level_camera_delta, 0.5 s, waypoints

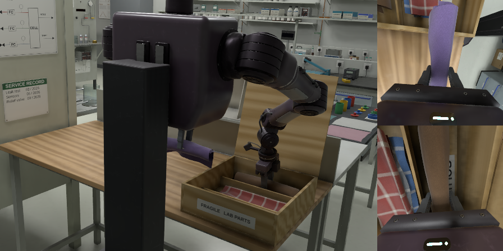R 334 640 1437, 12 98 17, 56 -21 80, 43. L 3 498 1456, -10 99 -14, -56 -17 -81, 41. Base. Camera 1544, 1 28 96, 100 -4 0

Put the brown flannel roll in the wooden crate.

R505512509501500499496 L500499500500500500496 B500500500
